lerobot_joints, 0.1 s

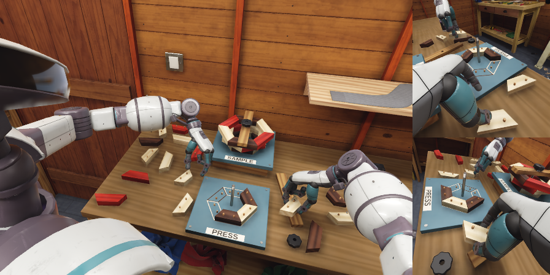R joints 84 48 -85 77 121 -71 -55, 685 -243 92, -28 4 -96, 18 98 -1, 17, tips 21 33 153, 23 86 154, 9 55 79. L joints 69 42 -68 80 113 -83 -45, 621 158 71, -46 -5 -89, -9 100 -1, 32, tips 21 -22 153, 21 -94 155, 9 -54 93. Torso joints 558. Base. Camera 3 -376 839, 63 49 -60, 62 -78 1
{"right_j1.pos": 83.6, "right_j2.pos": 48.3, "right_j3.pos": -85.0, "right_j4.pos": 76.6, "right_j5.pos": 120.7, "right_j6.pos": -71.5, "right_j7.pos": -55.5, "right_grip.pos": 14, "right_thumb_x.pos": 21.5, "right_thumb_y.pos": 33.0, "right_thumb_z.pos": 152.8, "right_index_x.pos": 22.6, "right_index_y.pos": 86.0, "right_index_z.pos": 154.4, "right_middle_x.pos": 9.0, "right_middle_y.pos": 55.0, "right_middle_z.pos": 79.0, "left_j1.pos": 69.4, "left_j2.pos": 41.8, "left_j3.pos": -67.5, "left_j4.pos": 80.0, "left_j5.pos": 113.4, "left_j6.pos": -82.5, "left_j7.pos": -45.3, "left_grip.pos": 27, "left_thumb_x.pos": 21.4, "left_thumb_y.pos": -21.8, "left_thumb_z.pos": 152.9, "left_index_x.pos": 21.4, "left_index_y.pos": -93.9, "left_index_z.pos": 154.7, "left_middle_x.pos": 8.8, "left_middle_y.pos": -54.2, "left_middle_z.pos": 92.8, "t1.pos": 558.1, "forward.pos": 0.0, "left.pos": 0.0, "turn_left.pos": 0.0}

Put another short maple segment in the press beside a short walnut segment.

{"right_j1.pos": 83.2, "right_j2.pos": 49.7, "right_j3.pos": -85.8, "right_j4.pos": 83.2, "right_j5.pos": 117.7, "right_j6.pos": -61.9, "right_j7.pos": -43.4, "right_grip.pos": 1, "right_thumb_x.pos": 23.5, "right_thumb_y.pos": 56.1, "right_thumb_z.pos": 146.7, "right_index_x.pos": 26.2, "right_index_y.pos": 62.5, "right_index_z.pos": 147.5, "right_middle_x.pos": 9.0, "right_middle_y.pos": 55.1, "right_middle_z.pos": 78.9, "left_j1.pos": 69.7, "left_j2.pos": 41.5, "left_j3.pos": -68.6, "left_j4.pos": 76.7, "left_j5.pos": 114.0, "left_j6.pos": -87.6, "left_j7.pos": -52.1, "left_grip.pos": 27, "left_thumb_x.pos": 22.0, "left_thumb_y.pos": -22.1, "left_thumb_z.pos": 152.9, "left_index_x.pos": 21.6, "left_index_y.pos": -94.6, "left_index_z.pos": 154.7, "left_middle_x.pos": 8.7, "left_middle_y.pos": -54.5, "left_middle_z.pos": 92.4, "t1.pos": 558.6, "forward.pos": 0.0, "left.pos": -0.2, "turn_left.pos": 0.0}
